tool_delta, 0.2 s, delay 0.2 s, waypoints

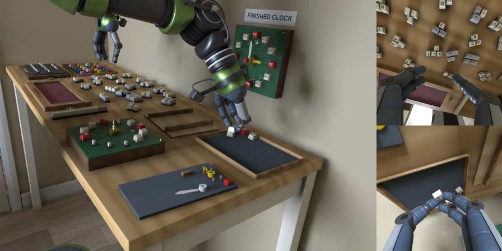R 125 237 631, 30 90 32, -45 -16 88, 2, tips 0 -10 145, 12 14 148, -12 4 145. L -268 174 1046, 1 100 0, 77 -1 -64, 50, tips 0 34 145, 12 -34 146, -12 -33 147. Base. Camera 1129, 2 37 93, 100 -6 0

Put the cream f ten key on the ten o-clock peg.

R593578468473511445498t500506498i500491497m500498499 L500500500499500500501t500500500m500500500 B500500500
